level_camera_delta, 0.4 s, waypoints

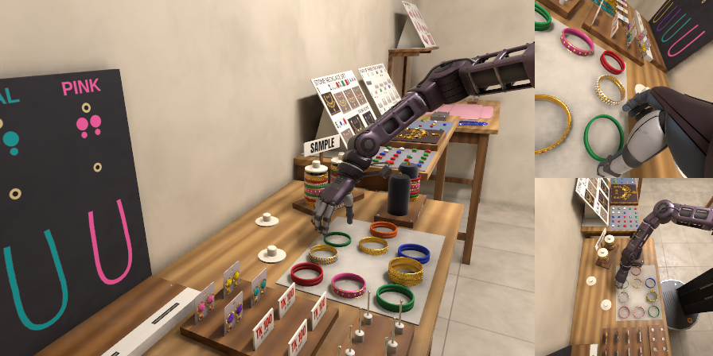R 150 414 846, 0 100 0, -82 0 -58, 74, tips 12 -4 104, 18 83 105, 3 83 105, -10 83 103, -23 82 89. Base. Camera 454, -1 32 95, 100 4 0

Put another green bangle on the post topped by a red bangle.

R500531500500500500499t500500500i500500500m500500500r500500500l500500500 B500500500
